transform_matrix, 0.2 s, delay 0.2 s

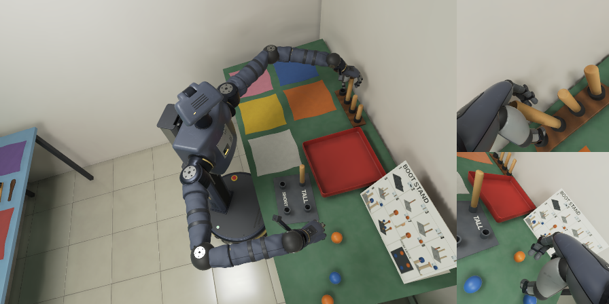R 562 -296 253, 0 0 -100, 58 81 0, 45, tips 15 17 124, 24 77 125, 6 77 125, -10 40 66, -21 39 60. L 613 583 154, 0 0 -100, -93 -36 0, 44, tips 15 -17 124, 24 -77 125, 6 -76 125, -10 -40 66, -21 -39 60. Base. Camera 599 -632 1489, -33 43 -84, 93 31 -21
right matrix: -0.812 0.583 0.002 0.562 0.583 0.812 0.001 -0.296 -0.001 0.002 -1.000 0.253; gripper: 0.045; thumb: 0.015 0.017 0.124; index: 0.024 0.077 0.125; middle: 0.006 0.077 0.125; ring: -0.010 0.040 0.066; little: -0.021 0.039 0.060
left matrix: 0.361 -0.933 -0.003 0.613 -0.933 -0.361 0.002 0.583 -0.003 0.002 -1.000 0.154; gripper: 0.044; thumb: 0.015 -0.017 0.124; index: 0.024 -0.077 0.125; middle: 0.006 -0.076 0.125; ring: -0.010 -0.040 0.066; little: -0.021 -0.039 0.060
base: 0.000 0.000 0.000

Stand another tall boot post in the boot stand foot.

right little: -0.021 0.039 0.059
left matrix: 0.361 -0.933 -0.001 0.614 -0.933 -0.361 0.003 0.584 -0.003 0.000 -1.000 0.138; thumb: 0.015 -0.018 0.124; index: 0.024 -0.076 0.126; ring: -0.011 -0.040 0.066
